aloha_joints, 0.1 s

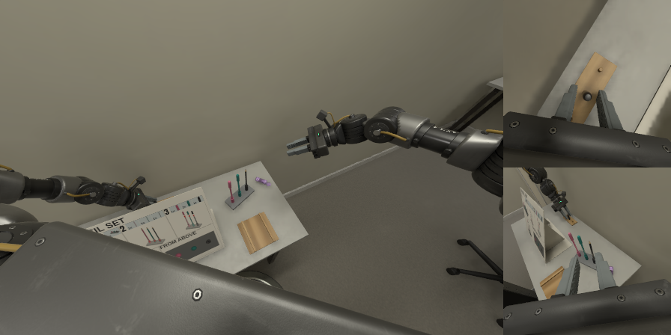R joints 87 27 -101 83 -27 35 -117, 579 -12 327, -12 85 -52, 99 15 1, 26. L joints 57 80 -117 93 -8 2 -113, 361 550 38, 35 -22 -91, -52 -85 1, 32. Torso joints 828. Base. Head 14 52. Camera 123 19 767, 60 15 -78, 25 -97 0
[0.992, 1.392, -2.034, 1.616, -0.141, 0.035, -1.970, 0.29, 1.515, 0.479, -1.769, 1.446, -0.470, 0.606, -2.046, 0.23, 0.828, 0.000, 0.000, 0.000, 0.250, 0.901]

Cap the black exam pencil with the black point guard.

[0.992, 1.391, -2.033, 1.613, -0.142, 0.038, -1.969, 0.00, 1.515, 0.479, -1.769, 1.446, -0.470, 0.607, -2.046, 0.23, 0.828, 0.000, 0.000, 0.000, 0.249, 0.901]
